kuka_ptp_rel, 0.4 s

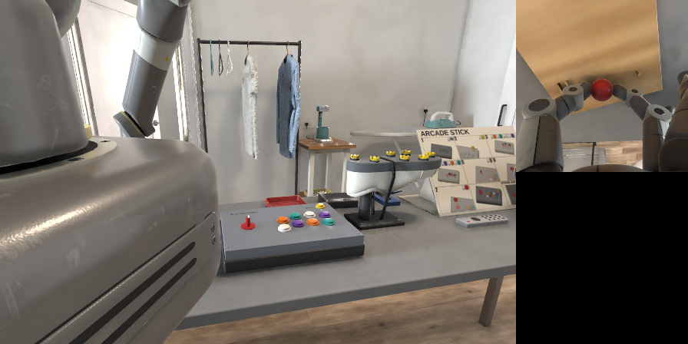R joints -17 65 33 87 -60 50 -61, 530 384 42, 0 0 -100, -46 89 0, 28, tips 0 -27 175, 30 112 167, 0 25 178, -30 112 167. Torso joints 851. Base. Camera 10 -178 377, 89 37 -27, 38 -93 -2

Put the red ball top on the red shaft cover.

PTP_REL {A1 1.43, A2 -2.82, A3 2.13, A4 1.44, A5 -0.19, A6 2.63, A7 -0.94}
GRIP(13.5)
SET_index({index_x 0.0, index_y -9.9, index_z 6.4})
SET_ring({ring_x 0.0, ring_y -10.2, ring_z 5.9})
